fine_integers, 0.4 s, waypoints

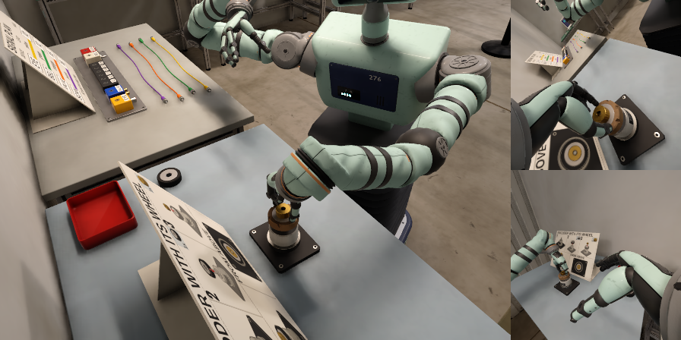R 392 -186 270, 24 75 -62, 97 -22 10, 81, tips 13 -10 103, 18 89 104, 3 90 105. L 629 36 102, -1 0 -100, 40 92 0, 26, tips 13 -13 104, 13 -66 105, 5 -37 62. Base. Camera 1042 286 619, -61 -45 -65, -55 83 -6
39207,-18641,26978,-18985,-15867,-10045,8060,1259,-1032,10330,1784,8896,10429,338,8961,10529,62928,3586,10174,-6416,-30699,36,2553,1299,-1322,10420,1264,-6600,10544,491,-3670,6245,0,0,0

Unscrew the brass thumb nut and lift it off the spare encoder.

39188,-18610,26924,-18988,-15880,-10051,8060,1258,-1031,10331,1784,8896,10429,337,8960,10529,62977,3645,10129,-6404,-30686,17,1745,1201,-1721,10430,1267,-5904,10559,593,-3670,6244,2,3,-1
